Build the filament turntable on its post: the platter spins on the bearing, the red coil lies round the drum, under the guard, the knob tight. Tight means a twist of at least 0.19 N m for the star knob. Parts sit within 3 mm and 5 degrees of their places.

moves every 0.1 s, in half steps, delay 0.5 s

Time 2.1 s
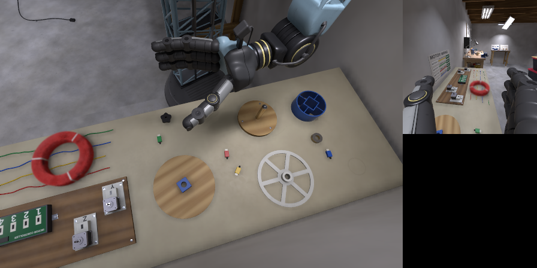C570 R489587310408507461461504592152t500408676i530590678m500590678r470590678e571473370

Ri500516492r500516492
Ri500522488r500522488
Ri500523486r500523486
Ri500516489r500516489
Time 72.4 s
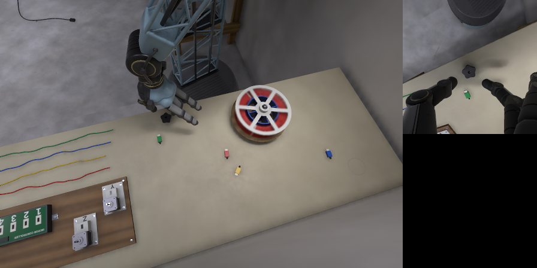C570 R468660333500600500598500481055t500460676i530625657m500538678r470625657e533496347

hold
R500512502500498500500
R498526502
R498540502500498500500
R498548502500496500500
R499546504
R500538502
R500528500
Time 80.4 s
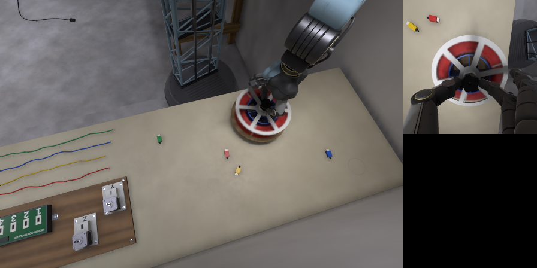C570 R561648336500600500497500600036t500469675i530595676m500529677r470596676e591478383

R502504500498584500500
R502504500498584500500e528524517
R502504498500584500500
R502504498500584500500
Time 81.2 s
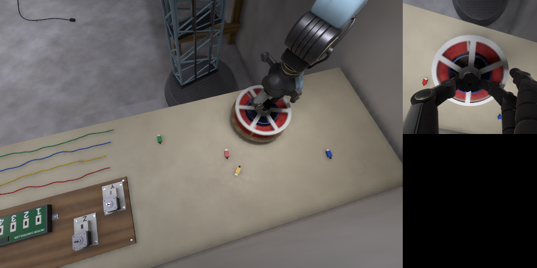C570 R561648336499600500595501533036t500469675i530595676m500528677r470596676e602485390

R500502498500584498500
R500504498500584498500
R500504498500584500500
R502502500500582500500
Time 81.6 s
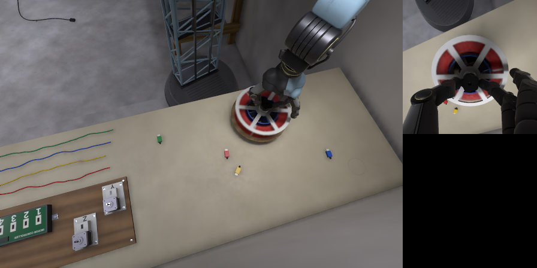C570 R561648336499600501596501471036t500469675i530595676m500528677r470596676e605488392

R502502500498580500500
R500504500498580500500e512514510
R500502500500582500500
R500502500500582500500e514518510
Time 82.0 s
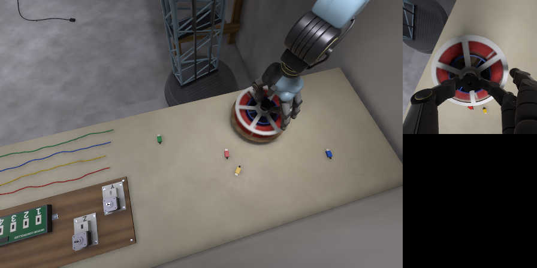C570 R561648336500600500560500420036t500469675i530595676m500528677r470596676e607489393

R500504500500580500500e519524513
R500502500500580500500
R500502500498562500500
R500502500498530498500
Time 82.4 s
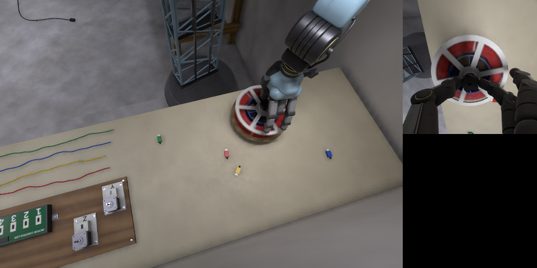C570 R561648336499600500504500400036t500469675i530595676m500529677r470596676e609491394

hold
hold
Rt500511497m500482495r500499500
R502502500500498500500t500504499m500494499
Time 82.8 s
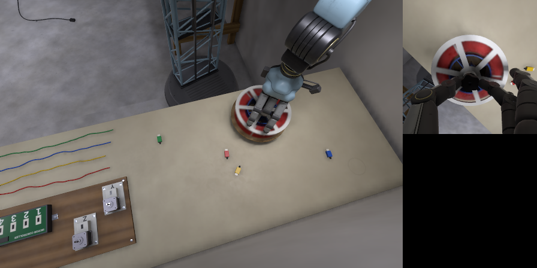C570 R561648336499600501447500415036t500469675i530595676m500528677r470596676e611494396

R502502500500496500500t500499500m500500501r500501500
R500502500500494502500m500501500r500501500
R500502500500492502500t500499500
R500502500500484500500t500499500m500500499
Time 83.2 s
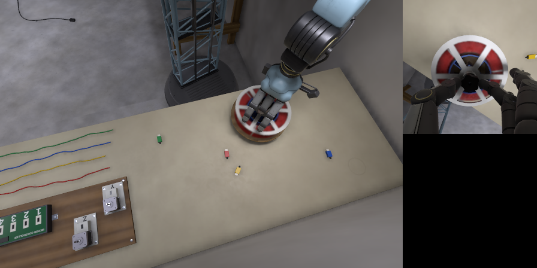C570 R561648336500600500441500419036t500469675i530595676m500529677r470595676e611494396

R500502500500456500500t500497500m500502499e500502498
R500500500502430500500t500492500i500510495m500507500r500509495
R500500500502420500500t500489500i500519489m500510500r500517491
R500500498500418500500t500492500i500520488m500507500r500520488
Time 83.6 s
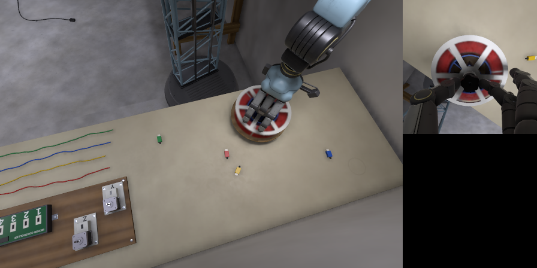C570 R561648336499600500445499417040t500468676i530595676m500531678r470596676e611494397

R500500498500418500500t500496500i500519487m500503500r500517488e498498498
R500500500500418500500i500513491r500512491e488484492
R500500500500418500500i500509493r500509493
R498498500500420500500r500506495
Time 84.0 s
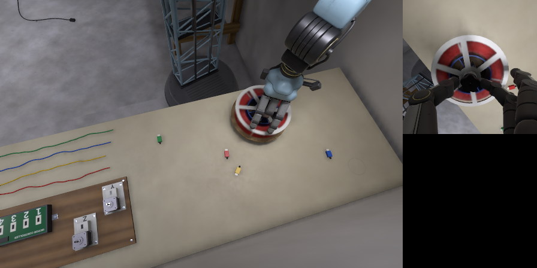C570 R561648336500600501487500401051t500462676i530603672m500536678r470603672e610494396

R498500500500420500500
R500500502500418500500i500501499
R500500500500418502500r500502498
R498500500500418502500r500503497
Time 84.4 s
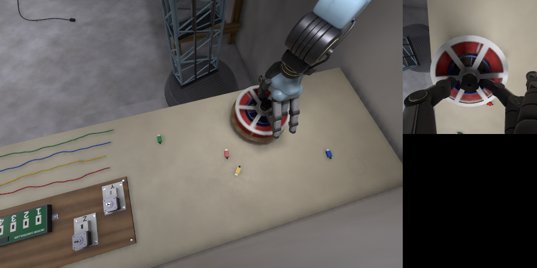C570 R561648336500600500547500412058t500458676i530623659m500540677r470622659e608491394

R500500500502418500500
R500500500502420500500
R500500500500420500500r500504496
R500500500500418500500
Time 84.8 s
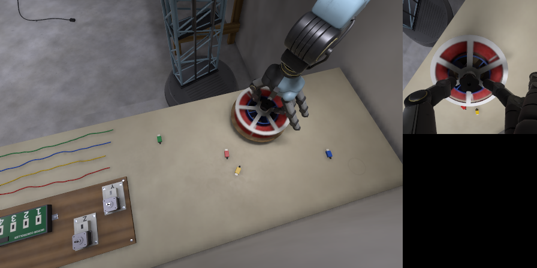C570 R561648336500600500590500456058t500458676i530624657m500540677r470622659e606489393

R498500500500418500500
R500500500500420500500
R500500500500420500500
R500498500500418500500
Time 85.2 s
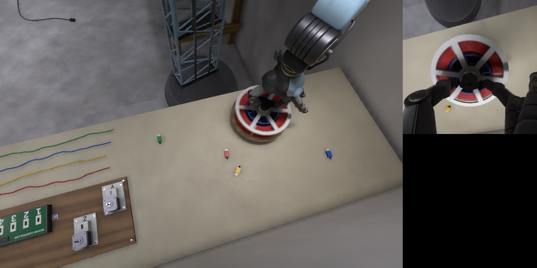C570 R561648336500600500599500517058t500458676i530624657m500540677r470622659e604487391

R500500500500418500500
R500500500500418500500
R498500500500418502500
R498500500500418502500
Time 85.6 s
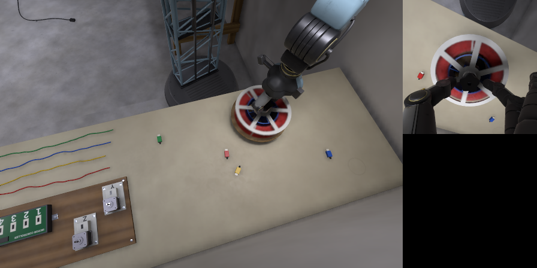C570 R561648336500600500570500571058t500458676i530624657m500539677r470622659e601484389

R500500500500416500500
R500500500502416500500
R498500500502416500500
R500500502500416500500
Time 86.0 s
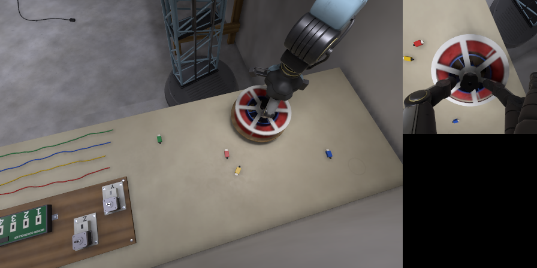C570 R561648336499600500515500599058t500458676i530624657m500539677r470622659e597481386

R500498500500414500500e461478479
R500498500502412500500
R500500500502410500500
R500500500500410500500
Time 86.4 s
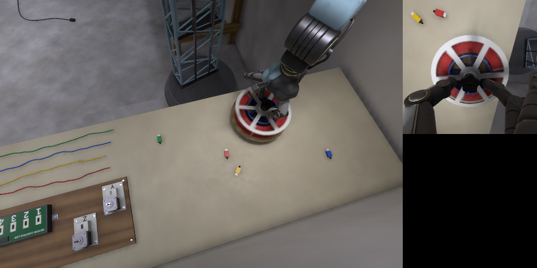C570 R561649336500600500452499588058t500458676i530624657m500539677r470622659e591478383

R500500500500408500500
R498500500502402500500
R500500500502420500500
R500500500500460498500
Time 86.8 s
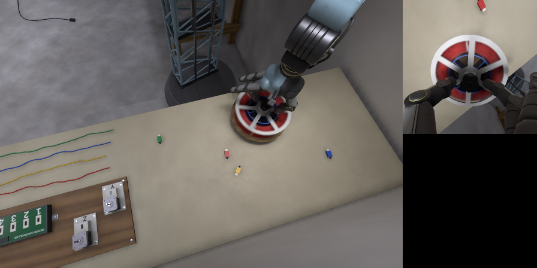C570 R561648336499600500408499539058t500458676i530624657m500539677r470622659e583474378

hold
R500498500500500500500
hold
hold
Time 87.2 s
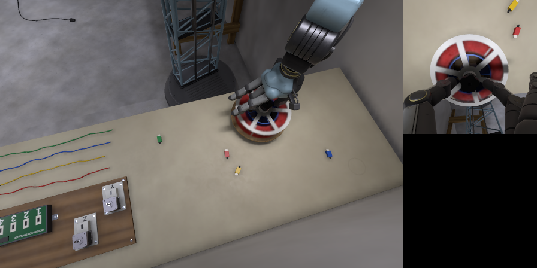C570 R561648336499600500404499472058t500458676i530624657m500539677r470622659e574471374

Rt500503500m500498500r500503498
Rt500505500m500496500
hold
Rt500505500m500496500
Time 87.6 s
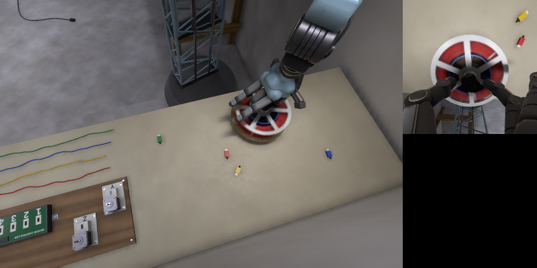C570 R561648336500600500405500468058t500458676i530624657m500539677r470622659e573470373

Rt500505500m500496500
Rm500496500
Rt500505500m500496500
Rt500505500m500496500
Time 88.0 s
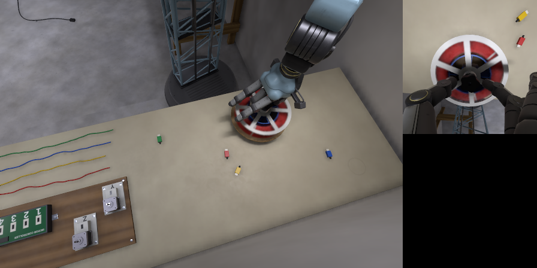C570 R561648336500600500405500468052t500461676i530624657m500537678r470624657e573470373

Rm500496500
Rt500499500m500496500
Rt500502499r500499501
Rt500508498i500495504m500488497r500495505
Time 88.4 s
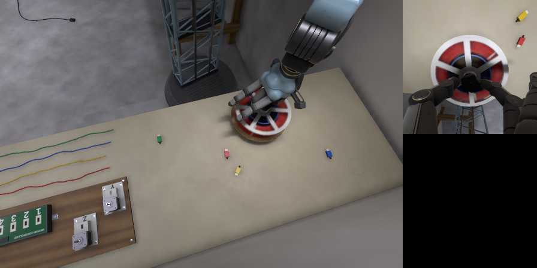C570 R561648336500600500405500468043t500466676i530624657m500532677r470625657e573470373

Rt500515496i500493506m500480494r500493506
Rt500516496i500493506m500478493r500493506
R500500500500506500500t500516495i500492506m500477492r500492506
R500502500500520500500i500492506r500492506
R500502500500538500500i500492506r500492506
R500502500500562500500i500492505r500492505
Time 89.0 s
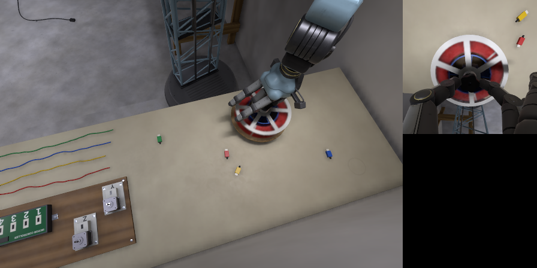C570 R561648336499600500405500468038t500468675i530622659m500529678r470623659e573470373

R500502500500580500500i500492505r500492505
R500500500498590500500i500492505r500493504
R500502500498594500500i500492505r500493504
R500502500500592500500
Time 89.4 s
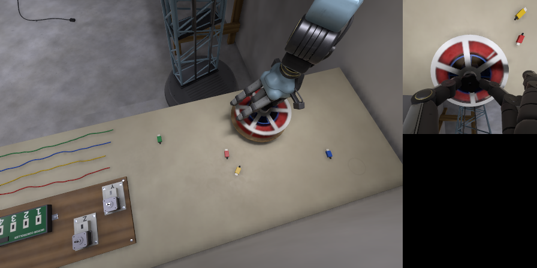C570 R561648336499600500402500478036t500469675i530613666m500529677r470613666e575471374

R500500500500588500500i500496502r500495502
R500500500500586500500
R500500500498584500500r500497501
R500500500498584500500i500499500r500496502
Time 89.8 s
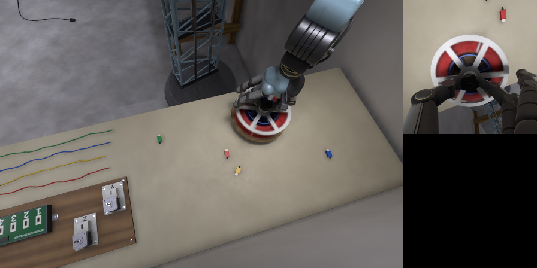C570 R561648336500600500408500538036t500470675i530604672m500529677r470604672e584475379

R500500500500584500500
R502500500500584500500i500498501
R502500500500582500500i500497501
R500500500498580500500e528520519
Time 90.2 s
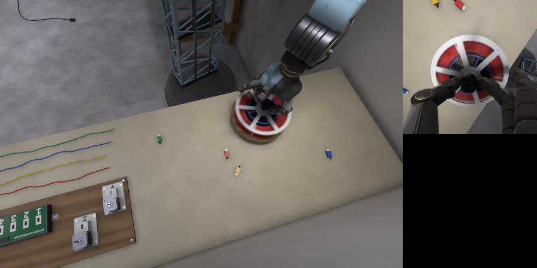C570 R561649336500600501452499588036t500470675i530599675m500529677r470598675e592479383

R502500500498580500500
R502500500500582500500
R502500500500582500500
R500500500498580500500
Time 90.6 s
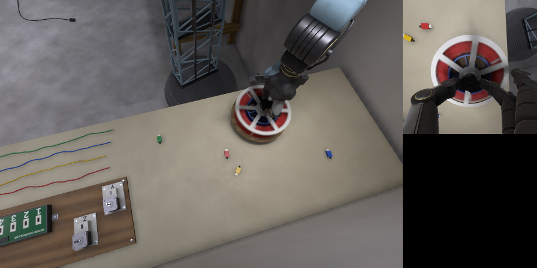C570 R561649336500600501514500599036t500470675i530597675m500529677r470595676e598482386

R502500500498580500500
R502500500500580500500
R502500500500582500500
R502500500500582500500
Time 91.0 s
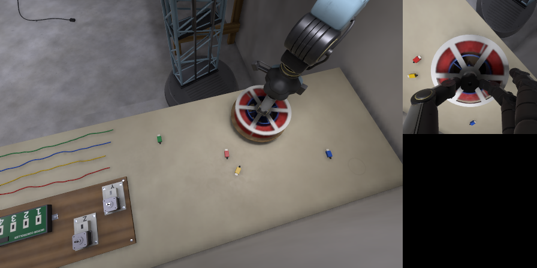C570 R561649336500600501569500573036t500469675i530595676m500529677r470595676e602486390

R502500500500580500500
R502500500498580500500
R500498500498580500500e512510510
R500498500500580500500
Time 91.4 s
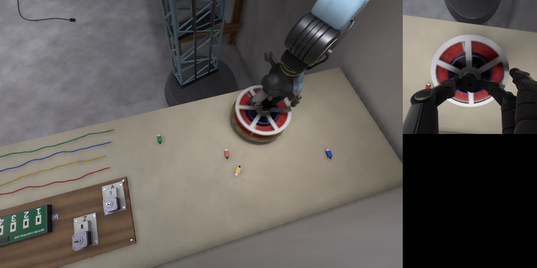C570 R561649336499600500598500520036t500469675i530595676m500528677r470595676e605488391

R502500498500582500500
R502500500500582500500
R502498500500580500500
R500498500500580500500
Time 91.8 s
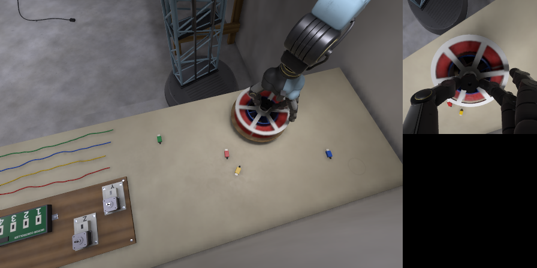C570 R561649336499600500591501459036t500469675i530595676m500528677r470595676e607490393

R500498500498580500500
R502500500498580500500
R502500500500582498500
R500498500500582498500e517520513
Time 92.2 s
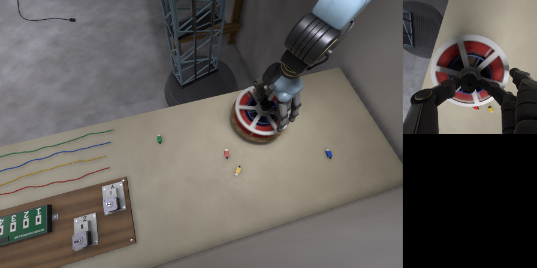C570 R561649336499600500551501414036t500469675i530595676m500528677r470595676e609492394

R500498500500580500500
R502498500500564500500
R502500500500534500500
hold
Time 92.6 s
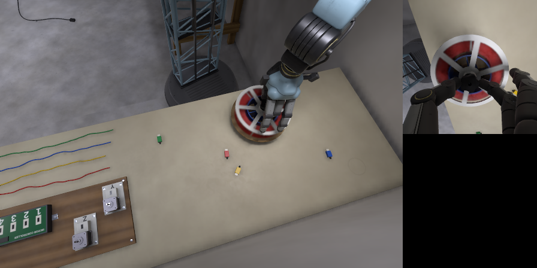C570 R561649336499600500492500400036t500469675i530595676m500528677r470595676e610493395

R502498500
hold
Rt500509498m500487497
Rt500501500m500499500
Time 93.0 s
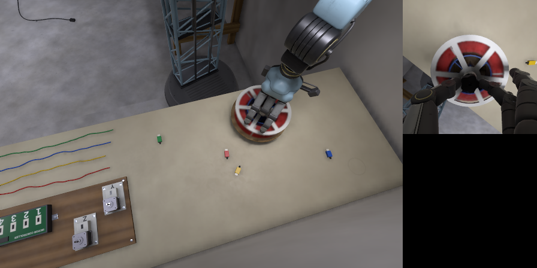C570 R561649336500600500443500418036t500469675i530595676m500529677r470595676e612496397

R500498500500496500500t500499500m500501500
R500500500500494500500
R500500498500492500500t500499500m500500499
R500500500500490500500t500499500
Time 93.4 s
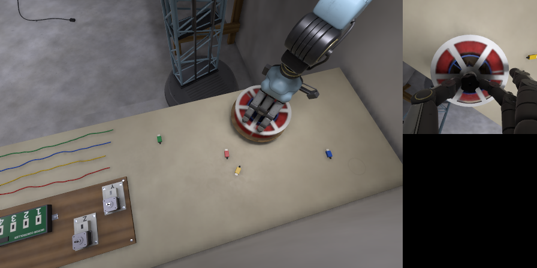C570 R561649336499600500442500419036t500469675i530595676m500529677r470595676e612496397

R500500500500474500500t500496500m500504500e502502502
R500500500500446500500t500491499i500515492m500509500r500515492
R500500500500424500500t500491500i500517491m500509501r500519489
R498500500500418500500t500494500i500517490m500506500r500519489
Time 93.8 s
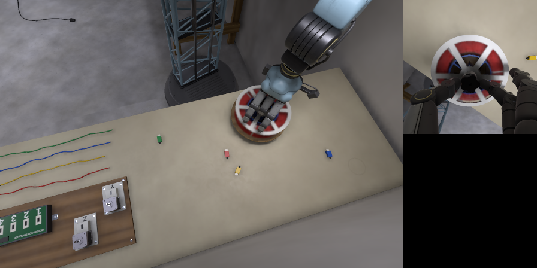C570 R561649336499600500444500417040t500468676i530595676m500531678r470595676e612496397

R498500500502418500500i500516489m500502500r500516489e498498498
R500500500502420500500i500514490r500512491
R500500500500420500500r500508493
R500498500500418500500i500505495
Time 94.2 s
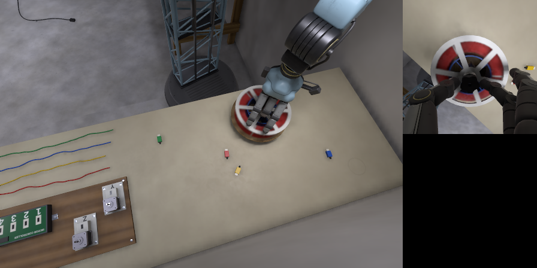C570 R561649336499600500471500404050t500463675i530601673m500536678r470601673e612495397

R500498500500418500500
R500500500500418500500i500503497r500504496e500496500
R498500500500420502500
R498500500500420502500
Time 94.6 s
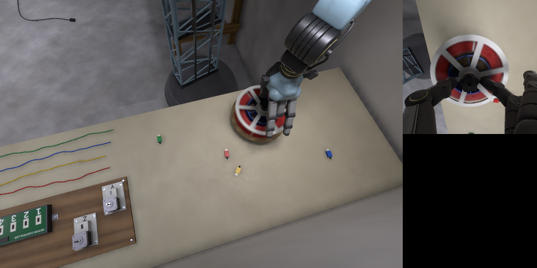C570 R561649336500600500532500405058t500459676i530622660m500540678r470621660e611494396

R498500500500420500500r500503497e464464472
R498500500502418500500i500505496e448450461
R498498498502418500500
R502500500500420500500i500503497
